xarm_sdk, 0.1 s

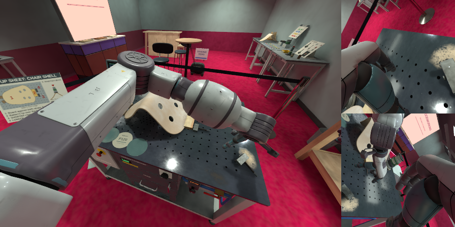R 465 -439 1225, 50 0 -87, 49 83 28, 64, tips 22 16 153, 30 100 154, 6 100 155. L 620 -199 1001, 16 28 -94, -88 48 -1, 76, tips 21 9 153, 21 -122 155, 9 -54 93. Base. Head 14 40. Camera 174 21 1494, 74 19 -65, 25 -97 0
right.set_servo_cartesian([465.5, -439.4, 1224.8, 162.0, 24.4, 141.7])
right.set_gripper_position(456)
right.move_thumb(21.6, 15.8, 153.3)
right.move_index(29.8, 99.9, 154.4)
right.move_middle(5.7, 100.2, 154.6)
left.set_servo_cartesian([619.6, -198.5, 1000.8, -179.6, 19.1, -118.5])
left.set_gripper_position(545)
left.move_thumb(21.2, 8.5, 153.3)
left.move_index(21.0, -122.1, 155.0)
left.move_middle(8.7, -54.3, 92.7)
base.move(0.0, 0.0, 0.0)
head.move(14.4, 40.4)

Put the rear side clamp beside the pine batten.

right.set_servo_cartesian([465.4, -439.6, 1224.8, 161.9, 24.4, 141.7])
right.set_gripper_position(457)
right.move_thumb(21.6, 15.7, 153.3)
right.move_index(30.0, 99.4, 154.3)
right.move_middle(5.7, 100.4, 154.6)
left.set_servo_cartesian([583.2, -246.1, 1000.0, -179.6, 21.3, -124.5])
left.set_gripper_position(542)
left.move_thumb(21.3, 8.4, 153.3)
left.move_index(21.0, -124.0, 154.8)
left.move_middle(8.7, -54.5, 92.9)
